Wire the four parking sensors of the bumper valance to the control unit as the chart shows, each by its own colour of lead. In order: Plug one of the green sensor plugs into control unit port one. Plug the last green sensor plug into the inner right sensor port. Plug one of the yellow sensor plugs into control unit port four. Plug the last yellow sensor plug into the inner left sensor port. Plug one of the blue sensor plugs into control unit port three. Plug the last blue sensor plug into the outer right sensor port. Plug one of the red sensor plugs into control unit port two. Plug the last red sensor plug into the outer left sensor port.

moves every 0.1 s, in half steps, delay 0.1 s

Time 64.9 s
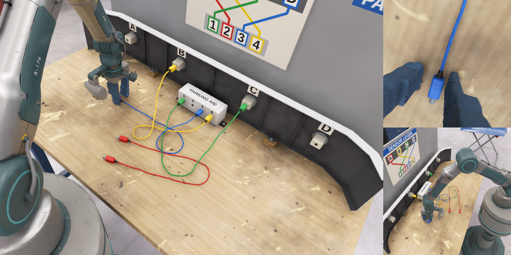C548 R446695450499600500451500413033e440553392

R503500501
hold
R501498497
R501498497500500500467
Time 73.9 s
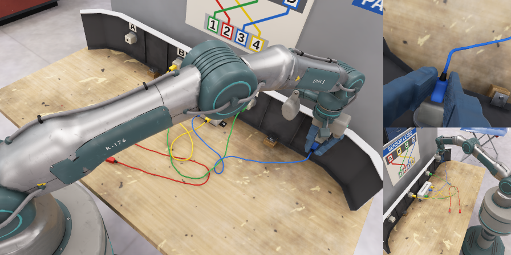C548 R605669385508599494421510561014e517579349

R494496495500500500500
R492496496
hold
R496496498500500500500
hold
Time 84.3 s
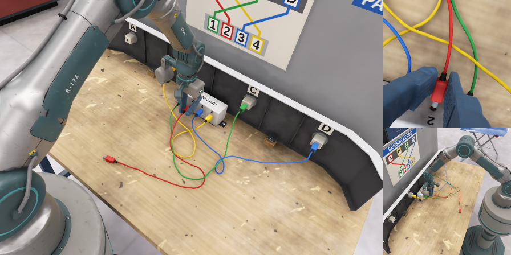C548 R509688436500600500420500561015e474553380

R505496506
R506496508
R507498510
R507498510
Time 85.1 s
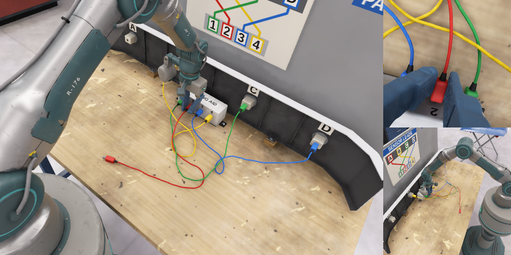C548 R511688439500600499421500561014e475556381

R512498516
R500498500500500500500
R500498500502500499500
hold
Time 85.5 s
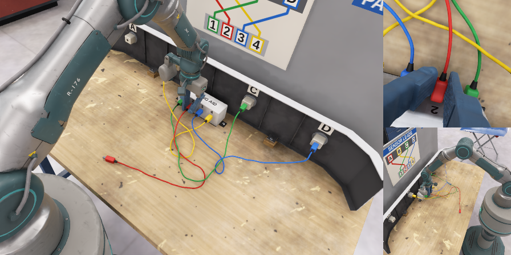C548 R511688439499600499421500561014e476557382

hold
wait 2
R500498497502500499500
R499498496
hold
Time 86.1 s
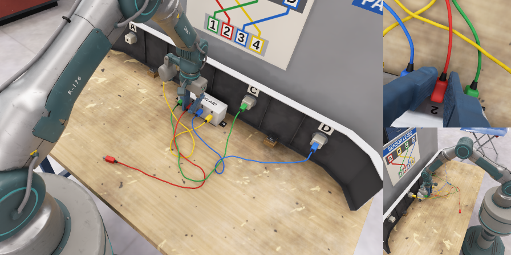C548 R511688439500600500421500561014e475556381

hold
R496498495500500500510
R496498495500500500507
hold
hold
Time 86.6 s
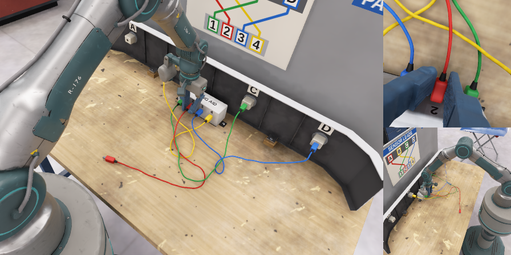C548 R510688439500600500421500561024e475555381

R499494496
R495488496
R486468488502498499511
R474442472500494500500
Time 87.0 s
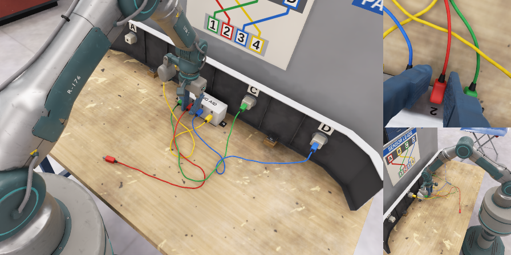C548 R510687439500600500421500561022e475555381

R460426455500478500500
R449428441500454500500
R439438433500438500500
R433446429498432501500
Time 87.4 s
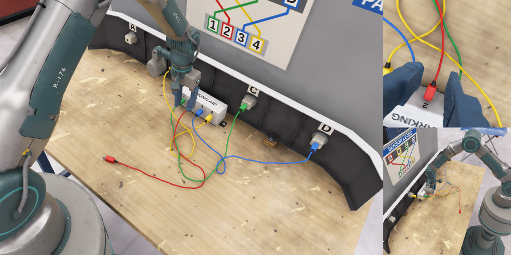C548 R502674430501600501411500546033e468540372

R430456426498432501500
R427470425498432500500
R423486422498432500500
R424500420498432500500
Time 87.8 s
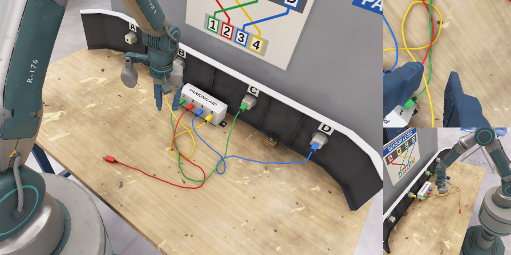C548 R488665415501600501400501497033e458526360

R425514420498430500500
R427526421498432501500
R428534425497432501500
R430542426497432501500
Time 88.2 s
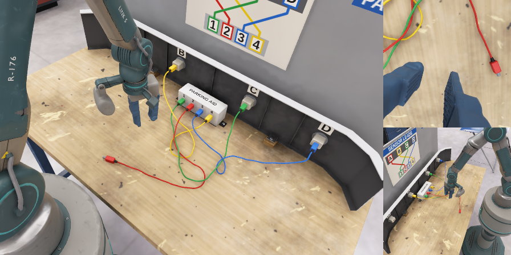C548 R472668398501600501414501448033e451520354

R433550430499432502500
R440558436500434500500
R451558449500446500500
R467550466498462501500
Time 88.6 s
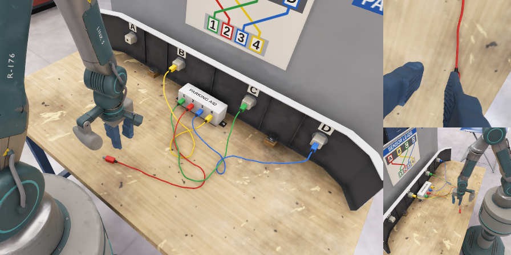C548 R458679384500600501450501413033e449522359

R482536480498476501500
R491518488
R496506493500498500500
hold
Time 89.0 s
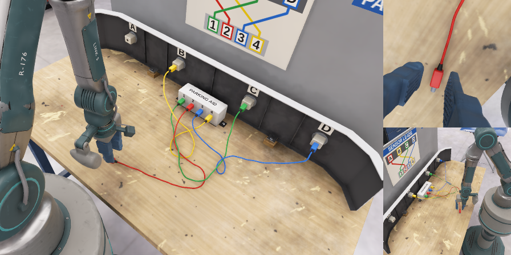C548 R453687379500600500469500405033e449528367

hold
hold
R502506499
R501516502
R499526504
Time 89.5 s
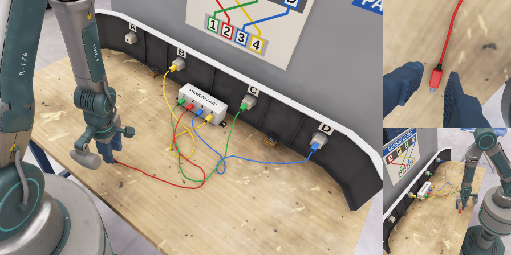C548 R453688379500600500469500405033e450529368

R499530504
R501524502
R501514497
R502506499
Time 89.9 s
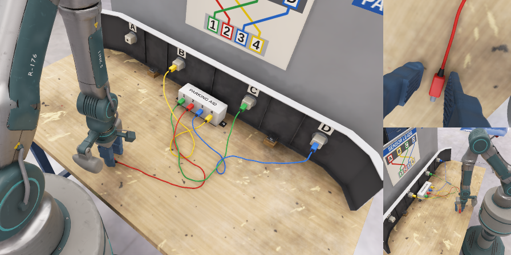C548 R453694380500600500469500405033e451534374

R501504502
R501504502
R501502502
hold
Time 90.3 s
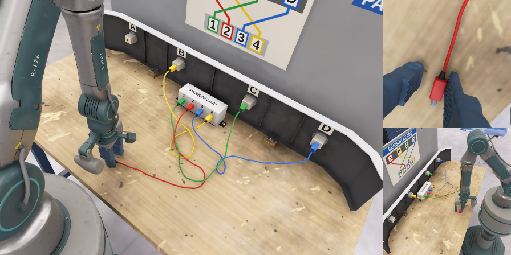C548 R453695380500600500469500405033e452536375

hold
R503502501502500499467
hold
hold
hold
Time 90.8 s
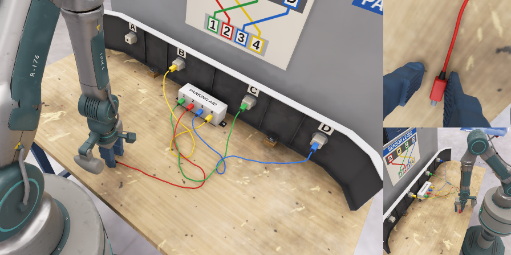C548 R453695380500600500469500405025e452536375

hold
hold
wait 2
R501492502
R500478506500502500500
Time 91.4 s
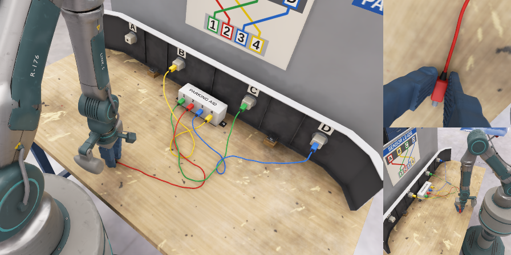C548 R453695380500600500469500405014e452536375

R497448511500512500500
R493420523498526501500
R488406543495538504500
R484412566492546506500
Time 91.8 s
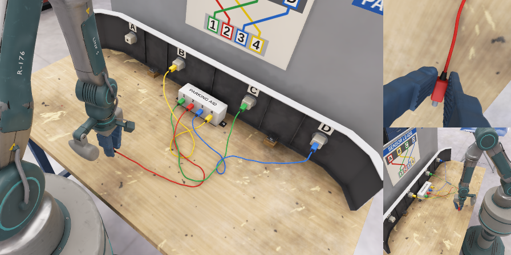C548 R453683385500600499456499410014e448527367

R480430588490550507500
R477450602489552509500
R474470611493552511500
R473484614494552511500
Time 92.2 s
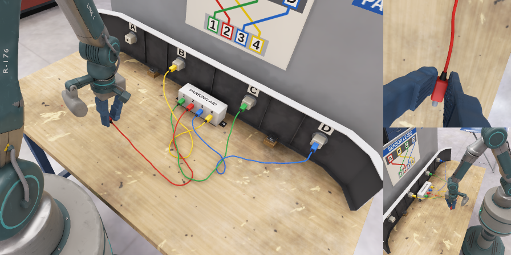C548 R448670404493600493427490433015e442522361

R474492616495552512500
R474496617497552512500
R474498615498550512500
R475498615499550513500
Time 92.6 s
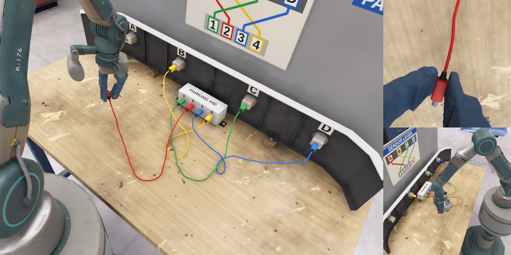C548 R442669429483598493408482466014e442531372

R473498615500552513500
R474498617503552513500
R474498618505552513500
R477498619504552512500
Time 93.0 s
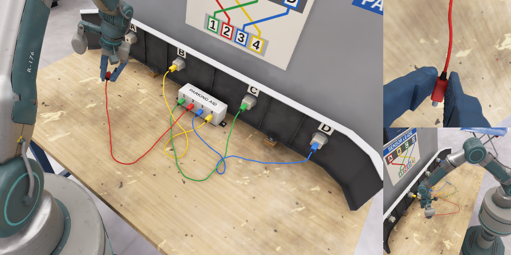C548 R437669455473596500404473502015e442541383

R478498620505552514500
R484498620506552513500
R493496622509554512500
R502496621510552509500
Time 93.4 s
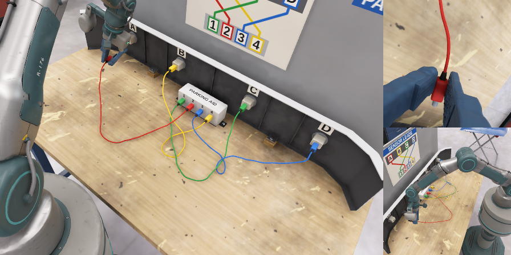C548 R432668480467594512414465537015e442553392

R519498607508538507500
R532498591506524506500
R532498563505514504500
R525498536
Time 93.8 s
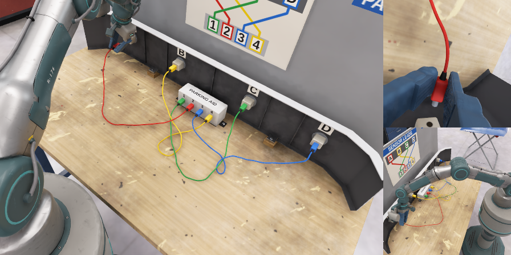C548 R437668502467592523427460556015e444568400

R515498516
R507498505
hold
hold
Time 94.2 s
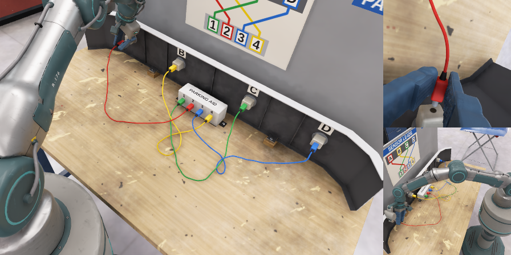C548 R439668506468591525428459556015e445574402

hold
hold
hold
R501496494
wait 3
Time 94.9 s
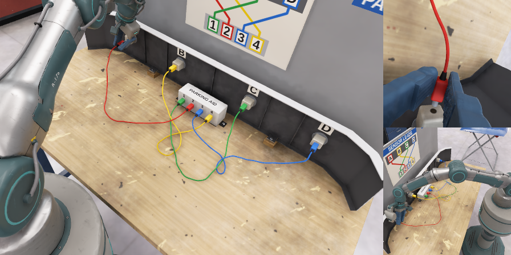C548 R439669506468591525428459556015e445574402

R502496499
R503496500
R503496500
R503496500
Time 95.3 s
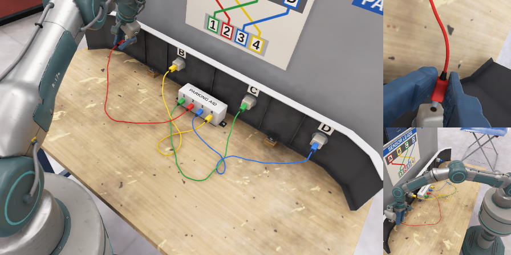C548 R439668507468591525428459556015e446575402

R504494502
R507494505
R507496505
R507498505
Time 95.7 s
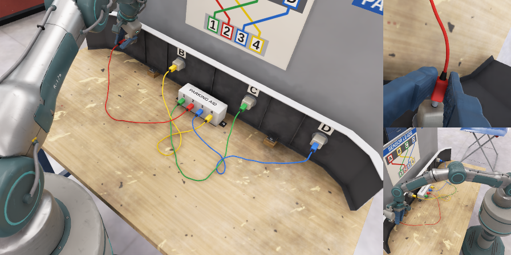C548 R440668508468591525428459556015e446577402

R509496505
R511496507
R510496510
R510496510
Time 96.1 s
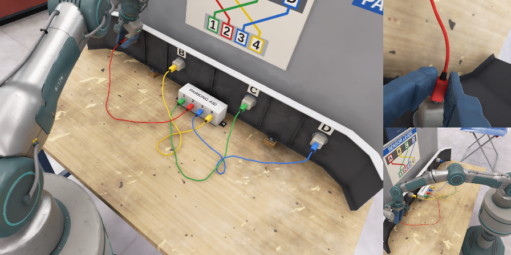C548 R441668509467591524428459556015e447580403

R513496513
R514496514
R513496513
R500496497502500499500
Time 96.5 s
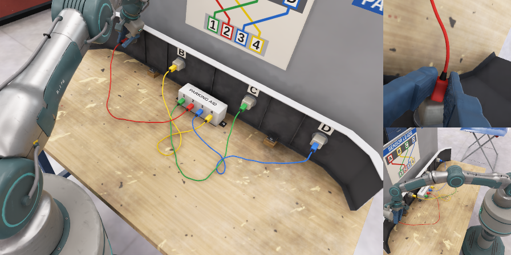C548 R442668510467591524428460556015e447585404

hold
hold
hold
R503496498
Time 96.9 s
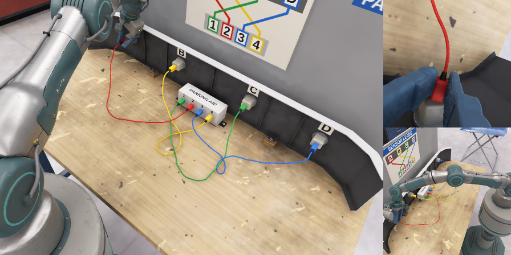C548 R442668510468591524428460556014e447583404

hold
R502496496503500500500
R501496494
R499496493
hold
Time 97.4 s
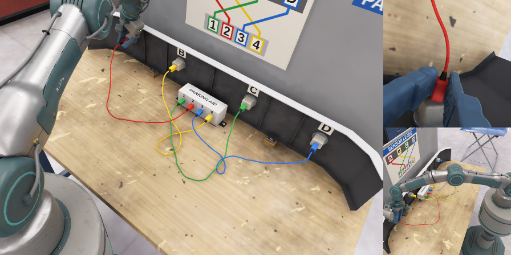C548 R442668510467591525428459556014e447582404

R498496491
hold
hold
R501496494500500500500
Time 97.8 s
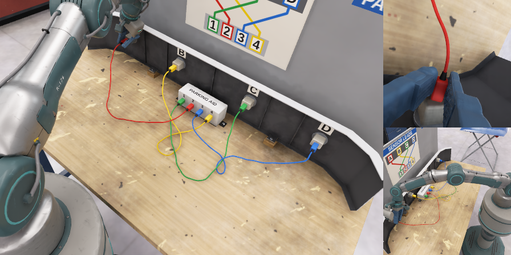C548 R442668510467591525428459555014e447581403

hold
hold
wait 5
R499496496500500500510
R499496496500500500507
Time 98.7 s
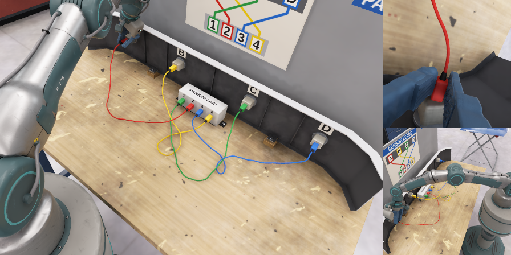C548 R442668510467591525428459555014e447581403

hold
hold
hold
R498492491
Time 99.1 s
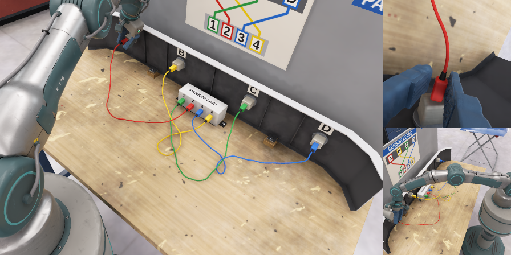C548 R442668510467591525428459555022e447581403

R496482485500500500511
R497460467499502498500
R500438444500502497500
R506428417500502490500
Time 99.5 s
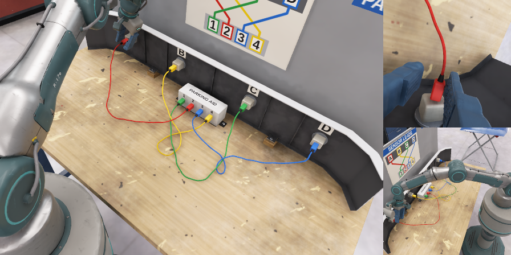C548 R441663506468591525428459556033e447575401

R511432394499502483500
R511440386500502477500
R513446382498502476500
R514448381497502477500
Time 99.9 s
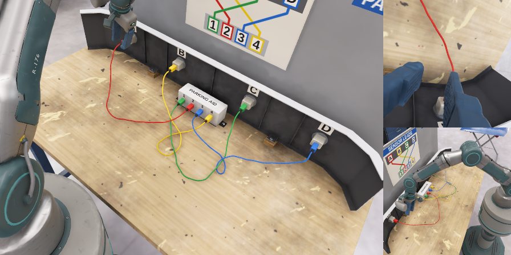C548 R444650484481594527424468557033e443546386

R514448381498502478500
R514448381500502477500
R514448381498504476500
R515448382498504476500
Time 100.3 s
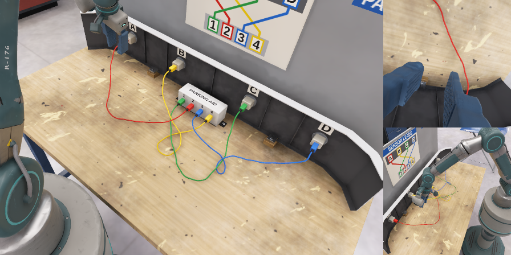C548 R447638456499596528421482559033e437521360

R513450383498504476500
R514450383497504477500
R515450388498504478500
R513458408499502483500
